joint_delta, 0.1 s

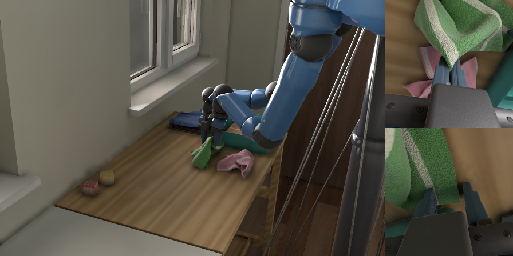R joints 8 25 57 0 -85 -87, 564 -281 15, -5 1 -100, 98 -19 -5, 44. L joints -39 17 87 4 -93 51, 457 -111 114, 10 -17 -98, 18 -97 18, 7. Torso joints 726. Base. Camera -154 1469 875, 39 -84 -39, -90 -43 4

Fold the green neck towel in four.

R500502493500506500500 L500500499500500500497 B500500500
